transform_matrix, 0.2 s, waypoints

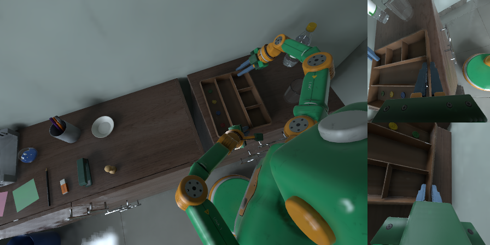R 322 -518 35, 54 15 -83, 65 -71 29, 15. L 188 -250 36, -21 -62 -75, -61 69 -40, 8. Camera 232 66 784, 26 -29 -92, -88 -46 -10
right matrix: 0.544 0.646 0.535 0.322 0.691 -0.707 0.151 -0.518 0.476 0.287 -0.831 0.035; gripper: 0.015
left matrix: -0.768 -0.606 -0.208 0.188 -0.374 0.687 -0.623 -0.250 0.521 -0.401 -0.754 0.036; gripper: 0.008

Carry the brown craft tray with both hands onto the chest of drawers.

right matrix: 0.540 0.646 0.540 0.321 0.698 -0.702 0.142 -0.518 0.470 0.300 -0.830 0.031; gripper: 0.011
left matrix: -0.770 -0.604 -0.204 0.188 -0.369 0.683 -0.631 -0.250 0.521 -0.410 -0.749 0.032; gripper: 0.005
